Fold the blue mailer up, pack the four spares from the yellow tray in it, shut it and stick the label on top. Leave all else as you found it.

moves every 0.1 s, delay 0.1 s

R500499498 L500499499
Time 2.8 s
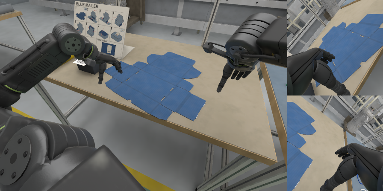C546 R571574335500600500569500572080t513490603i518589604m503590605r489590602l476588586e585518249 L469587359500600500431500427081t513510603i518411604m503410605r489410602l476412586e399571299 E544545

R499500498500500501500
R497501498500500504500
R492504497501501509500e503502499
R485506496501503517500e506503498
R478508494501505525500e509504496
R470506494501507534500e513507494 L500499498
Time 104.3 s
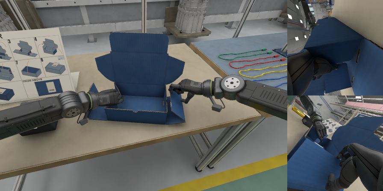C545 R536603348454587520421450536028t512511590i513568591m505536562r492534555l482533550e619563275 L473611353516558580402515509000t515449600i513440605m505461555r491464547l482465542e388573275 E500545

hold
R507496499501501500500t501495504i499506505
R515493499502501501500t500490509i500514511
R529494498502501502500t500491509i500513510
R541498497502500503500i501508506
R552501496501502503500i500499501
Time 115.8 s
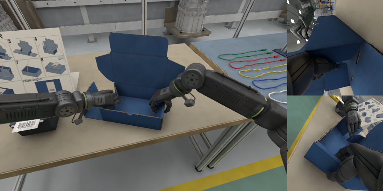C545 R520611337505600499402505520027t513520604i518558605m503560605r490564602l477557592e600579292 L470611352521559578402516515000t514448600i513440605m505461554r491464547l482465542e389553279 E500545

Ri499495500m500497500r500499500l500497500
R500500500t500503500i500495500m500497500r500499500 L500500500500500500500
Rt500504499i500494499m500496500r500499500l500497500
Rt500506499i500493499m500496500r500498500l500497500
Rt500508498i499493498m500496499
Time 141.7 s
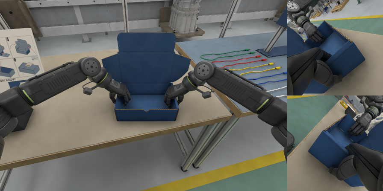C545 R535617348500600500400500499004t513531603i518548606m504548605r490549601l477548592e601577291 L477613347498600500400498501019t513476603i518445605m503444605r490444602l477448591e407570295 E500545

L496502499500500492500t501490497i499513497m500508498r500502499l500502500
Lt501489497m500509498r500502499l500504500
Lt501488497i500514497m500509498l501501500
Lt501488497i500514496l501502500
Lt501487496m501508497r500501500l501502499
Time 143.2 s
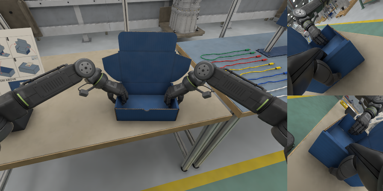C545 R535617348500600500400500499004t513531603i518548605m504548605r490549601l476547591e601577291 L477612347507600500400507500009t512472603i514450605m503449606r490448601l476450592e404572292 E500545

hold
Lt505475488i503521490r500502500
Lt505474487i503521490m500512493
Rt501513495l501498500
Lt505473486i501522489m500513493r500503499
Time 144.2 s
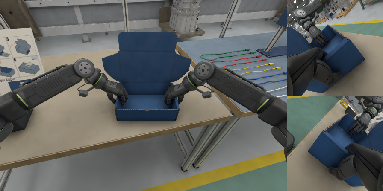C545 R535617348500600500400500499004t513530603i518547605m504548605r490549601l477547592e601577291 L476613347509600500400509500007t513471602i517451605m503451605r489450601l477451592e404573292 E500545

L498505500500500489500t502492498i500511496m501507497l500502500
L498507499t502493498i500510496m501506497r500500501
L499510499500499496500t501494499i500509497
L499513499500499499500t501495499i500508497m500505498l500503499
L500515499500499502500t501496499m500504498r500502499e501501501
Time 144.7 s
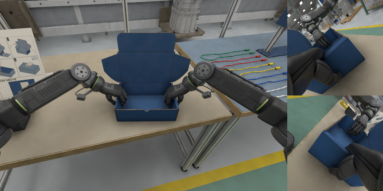C545 R535617348500600500400500499004t513530603i518547605m504548605r490549601l477547592e601577291 L477614347520598500402520501008t513472603i518452605m504452605r489450602l476451592e403577290 E500545

L500516499499499503500t501495499i499506498m500503499
L499515499499500504500l501502500
L499516499499500505500t500492498i499506498m500503500l501501500
L499517499499500505500
L499519499499500504500i500505499
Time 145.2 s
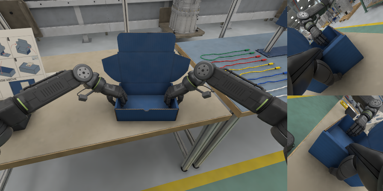C545 R535617348500600500400500499004t513531603i518547605m504548605r490549601l477547592e601577292 L476616348515599501401515500006t513472603i517455604m504454604r489451601l476452592e403576291 E500545

L499518499499500503500
hold
L499516499
hold
hold
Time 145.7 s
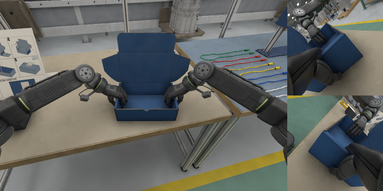C545 R535617348500600500400500499004t513531603i518547605m504548605r490549601l477547592e601577292 L476617348512599502401512500005t513472603i517455605m504454604r489451601l476453592e403575292 E500545

hold
hold
hold
hold
hold
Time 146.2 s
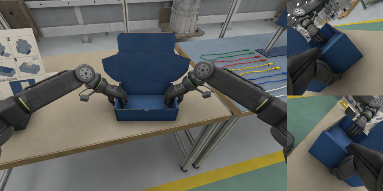C545 R535617348500600500400500499004t513531603i518547605m504548605r490549601l477547592e601577292 L477617348512599502401512500005t513472603i517455605m504454604r489451601l476453592e404575292 E500545

hold
R501501502m500495498l502497499 L499514500498500501500
R501500507e498493504 L499508506497500507500
R502500514e494490508 L499502513497500513500
R502500523e487490513 L499501522498500512500
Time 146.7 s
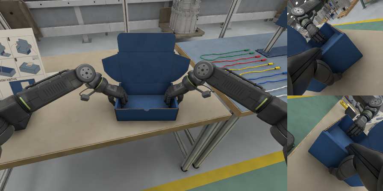C545 R535617349500600500400500499004t513530603i518547605m503548605r490549601l478547592e601577293 L476617349509600502400509500005t514472603i517454605m504454605r489451601l476453592e404575293 E500545

R502500529l500498499e482488517 L499501529
R501500529e481488516 L499501529499499504500
R501500525e482489514 L499501524
R501500517 L499501516
hold
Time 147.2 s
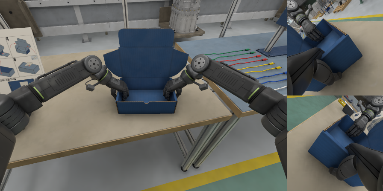C545 R535616358500600500400500499004t513531603i518547605m503548605r490549601l477548591e595572296 L476617357500600499400500500006t514471603i518453605m503453605r489451601l477453592e412572298 E500545

hold
hold
hold
hold
B498506500
B494515500
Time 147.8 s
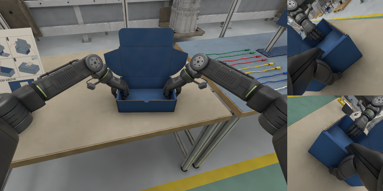C545 R535617359500600500400500499004t513530603i518547605m503548605r490549601l477548591e593571298 L476617359499600500400499499006t514471603i518453605m503453605r489451601l477453592e414571299 E500545

B490527500
Lt500495498i500507497 B486538500
B483548500
Lm500504498 B480555500
B478560500
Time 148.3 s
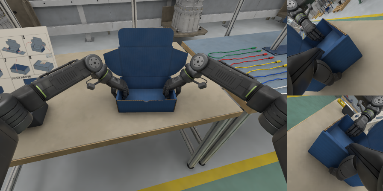C545 R534617359500600500400500499004t513530603i518547605m503548605r490549601l477547591e596571298 L476617359499600500400499499006t513471603i518453605m503453605r489451601l477453592e416571299 E500545

Lt501494499i499506498 B477563500
Lm500503499 B476565500
R501500499 B477564499
B478562499
Li500507497 B480556500
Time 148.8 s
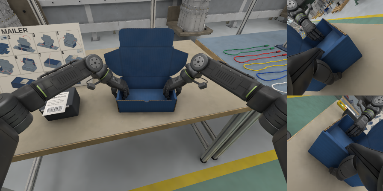C545 R535617359500600500400500499004t513530603i518547605m503548605r490549601l477547591e597571299 L477617359499600500400499499006t513471603i517453605m503453605r489451601l477453592e418571300 E500545

B482549500
B485540500
Lm501504498 B489530500
L500501499i499507498 B493519500
hold
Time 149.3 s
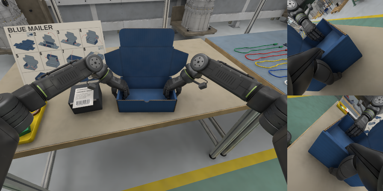C545 R535617360501600500400501499004t513530603i518547605m503548605r490549601l477547591e595571298 L477617359500600500400500499006t514471603i518453605m504453605r489451601l477452592e416571300 E500545

hold
hold
hold
hold
R499498499500500500500t500509497i499493498m501496498l500499500 L499497499t501496498i500505498m500503499
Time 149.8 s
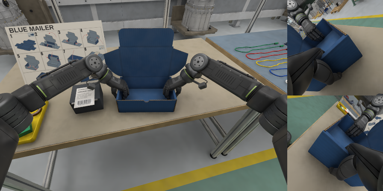C545 R535617359500600500400500499004t513530603i518547605m503548605r490549601l477548591e593571298 L476617359499600500400499499006t514471603i518453605m504453605r489451601l477452592e414571299 E500545

Rt500503499i500498499m500499499 L500494499t500499500i500502500m500501500
R500497499t500499500i500501500m500501500r500501500l500501500 L500492499t500501500i500499500m500499500r500499500l500499500
R500496499t500499500m499502500r500502500l500502500 L500489499t500501500i500499500r500498500l500498500
R500495498t500499500i500502500m500502500r500503500l500502500 L500486498t500502500i500498500m500498500r500497500l500497500
R500494498t500498500i500502500m500502500r500503500l500503500 L500480498t500502500i500498500m500497500r500497500l500497500
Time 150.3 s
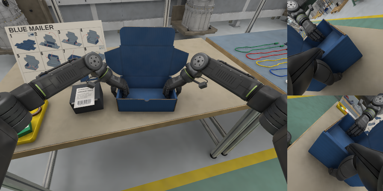C545 R535616359500600500400500499008t513528603i517549606m503550605r490550601l477549592e593571297 L476615359499600500400499499009t514473604i518452606m504451605r489450601l477451592e414571299 E500545

R500492499t500494500i500509499m500507500r500506500l500508500 L500469498500500498500t500506500i500492499m500492499r500493500l500493500e498487501
R500489499t500487501i500513500m500512500r500511501l500511500 L499458498500500495500t499512501i500486500m500487500r500490501l500489501e495478501
R500485499t500484501i500516500m500515500r500512501l500515500e500490502 L497449497500498494500t499517501i500482500m500485500r500484501l501484501e491475498
R500481499500500501500t500489501r500511500l500512500e501486502 L492446495500495493500t499520501i500481500m500483501r500487501l500482500e486475495
R500476498500500502500i500505500m500506500l500508500e502484502 L477453488500485495500t500520500i500482500m500481500r500482500l500483498
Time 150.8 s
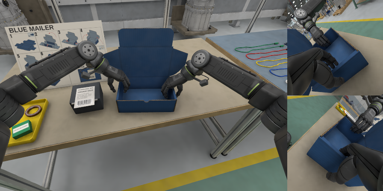C545 R535613359500600500400500499037t513515604i518565605m503564605r490563602l477564592e594570297 L476602358503600500400503498039t513487605i518435606m504436605r489436602l477435593e412565298 E500545

R500470498500500503500t500498500r500503500l500504500e502484502 L461465481500473498500t500515500i500486500m500484500r500484500l500487497
R500467498500500504500e502483502 L447480475500464500500t500507500l500491496
R500465497500500504500e504482499 L440490471500459502500
R502464495500502504500e507481498 L437496470500457502500e448494440
R506465493500504504500e512483493 L437498470499456503500
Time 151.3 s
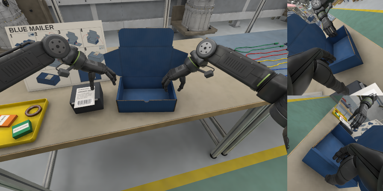C545 R535601359496600500400496499043t513511604i518567605m503567605r490568602l477570592e596563298 L460591351504600503408505461074t512504605i518418606m504418605r489418603l478420590e395558286 E500545

R513467487500507503500 L437500470499455503500
R521468480500511502500 L438500470499455503500
R528471474500515501500 L438500470499455504500
R532474469500518501500 L437500471499456504500
R535477467500520500500 L437500471499456504500
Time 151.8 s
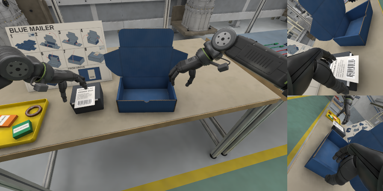C545 R541589353493600501401493511043t513511604i518567605m503567605r490568602l477570592e605557292 L435591340498600503446501416074t512504605i518418606m504418605r489417603l478420590e379556262 E500545

R537479465499521500500 L436500471499456504500
R538480464499522500500 L436500471499455504500
R539481463499523500500 L436500472499455504500
R539481463499523499500 L436500472499455504500
R538482465499522499500 L438500473499456504500
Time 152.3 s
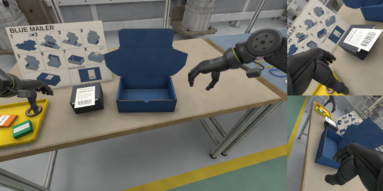C545 R555581340494600503408493539043t513511604i518567605m503567605r490568602l477570592e620554274 L411592330493600499502499400074t512504605i518418606m504417605r489417603l477419589e374555244 E500545

R531485471499518499500 L449499477499464504500
R523489478499513500500 L461499482499472503500
R517492484499509500500 L471500487499480503500
R514493487499508500500 L476501489499483502500
R513493487499507499500 L478500490499485502500
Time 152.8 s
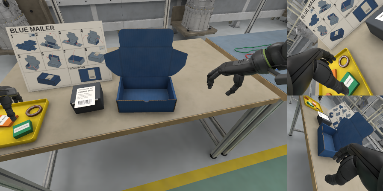C545 R566576331495600504419494558043t513511604i518567605m503567605r490568602l477570592e628553259 L393591322491599495543500410074t512504605i518418606m504417605r489417603l477419589e373554235 E500545

R513493487500507499500 L479499490500486502500
R510495490500505499500 L485499493500489502500
R506497494500503500500
Le500489500
hold
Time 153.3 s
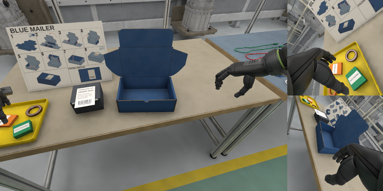C545 R569574328496600504423495564043t513511604i518567605m503567605r490568602l477570592e630553254 L387592320490599494556500417074t512504605i518418606m504417605r489417603l477419589e373553233 E500545

hold
L500499499
hold
hold
hold
hold
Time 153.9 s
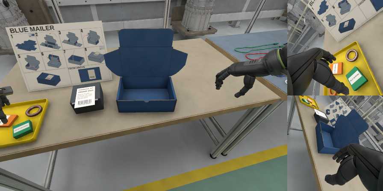C545 R569574328496600504423495564043t513511604i518567605m503567605r490568602l477570592e630553253 L387592319489599493556500417074t512504605i518418606m504417605r489417603l477418589e373550233 E500545

hold
R501499498
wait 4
L500522499
L500541498500500499500
L500542498
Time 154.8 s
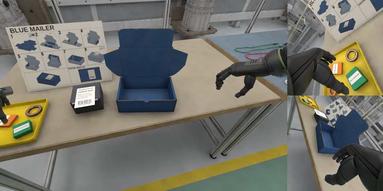C545 R570574327496600504423495564043t513511604i518567605m503567605r490568602l477570592e630553253 L387592320489599493556501417074t512504605i518418606m504417605r489417603l477418589e373550233 E500545

hold
hold
R501500499 L501503498500500500500
hold
hold
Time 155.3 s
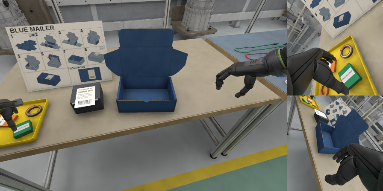C545 R570574327496600504423495564043t513511604i518567605m503567605r490568602l477570592e630553253 L387603319490599493556500417074t512504605i518418606m504417605r489417603l477418589e373551233 E500545

L501510500500499500500t500499500m500501500
L502521500500497500500t500497500i500501500
L502528500t500500499
L502529499t500499500
L501528499t500501500
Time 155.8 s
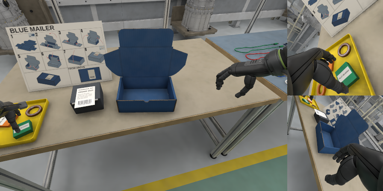C545 R570574327496600504423495564043t513511604i518567605m503567605r490568602l477570592e630553253 L387608319490599493558500419071t512502605i518419606m504418605r489417603l477418589e373552235 E500545

L501525499
L501518499
hold
L500504499
hold
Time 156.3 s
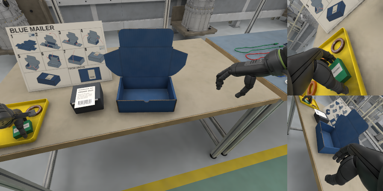C545 R570574327496600504423495564043t513511604i518567605m503567605r490568602l477570592e630553253 L387617319490599493559500419072t512503605i518419606m504418605r489417603l477418589e373554236 E500545

hold
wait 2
Lt500499500i500501500m500503500r500501500l500503501
Lt500497500i500504500m500505500r500504500l500505502
Ll500505502
Lt500497500i500503500m500505500r500504500l499505501
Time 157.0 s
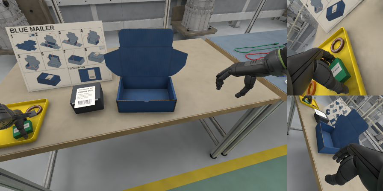C545 R570574327496600504423495564043t513511604i518567605m503567605r490568602l477570592e630553253 L387617319490599493559500419068t512502605i518421606m504421605r489419603l478423591e373554236 E500545

Lt500497500i500503500m499505500r500504500l499505500
Li500503500m499505500r500504500l499503500
Lt500498500i500503500m500505500r500504500l499500499
Lt500498500i500503500m500505500r500504500l499498498
Lt500498500i500503500m500499500r500504500
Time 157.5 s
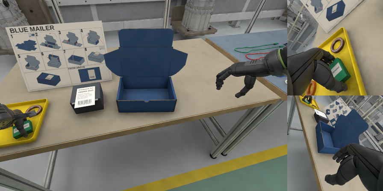C545 R570574327496600504423495564043t513511604i518567605m503567605r490568602l477570592e630553253 L387617319490599493559500419058t513497605i518425606m503428605r489425603l477432593e373554236 E500545

Lt500498500i500503500m500498500r500504500
Lt500503500i500504500r500505500l500502499
Lr500505500l500505500
Li500504500r500500499l500506500
Lt500503500i500504500l500506500
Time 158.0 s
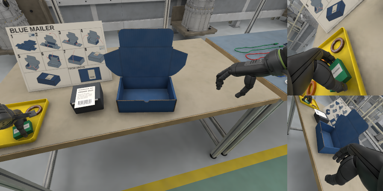C545 R570574327496600504423495564043t513511604i518567605m503567605r490568602l477570592e630553253 L387617319490599493559500419058t512498605i518429606m503427605r489431603l477432591e373554236 E500545

L501497499i500504500l500506500
L501486499i500505500r500499500l500506500
L502471500t500494501i500503500m500502500r500501500l500495500
L507455502500505500500t501485500i500506499m500504499r500502500
L516446506500511500500t501478499i500509498m500506499r500503500
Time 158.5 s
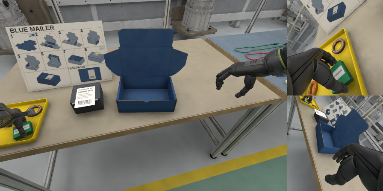C545 R570574327496600504423495564043t513511604i518567605m503567605r490568602l477570592e630553253 L388614319490599493559500419057t512501605i518434606m503428605r489430602l477440592e373554236 E500545

L530452512500522500500t501481498i500509498m500506499r500503500l500499500
L544464518500532500500t500506499i500500501m500501501l500503500
L553476522500539500500t499507500i500501501m500504501r500505500l500506500
L557483524501542500500t499502500i500502501m500504501
L558486525501543500500t500495500i500504500m500505500r500505500l500505500
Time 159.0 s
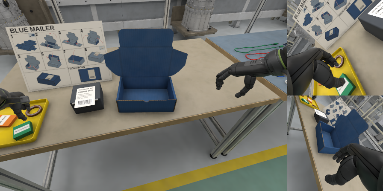C545 R570574327496600504423495564043t513511604i518567605m503567605r490568602l477570592e630553253 L399598325489599495533499406038t513488605i518441605m503434605r489434602l477437592e373554238 E500545

L559488525501544500500i500504500m500505500r500505500l500505500
L559488525501544500500t500495500i500505500m500505500l500505500
L560489525500544499500t500495500m500505500r500504500l500505500
L562489526500544499500t500495500i500505500m500506500r500504500l500505500
L564490527500543499500t500495500i500505500m500506500r500504500l500505500
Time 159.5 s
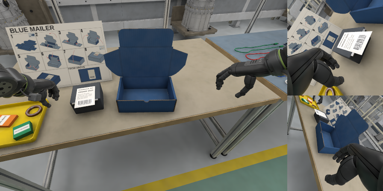C545 R570574327496600504423495564043t513511604i518567605m503567605r490568602l477570592e630553253 L421593335487599502477499403024t513481605i518448605m503442605r489441602l477444592e376562252 E500545

L566491528501541499500t500495500i500505500m500506500r500504500l500505500e527516557
L568493529501538499500t500495500i500505500m500506500r500504500l500505500e530507557
L567495528501535500500t500495500i500505500m500506500r500504500l500505500e533499556
L566497528501531500500t500495500i500505500m500506500r500504500l500505500e537499554
L565498528501528500500t500495500m500506500r500504500l500504500e540494552
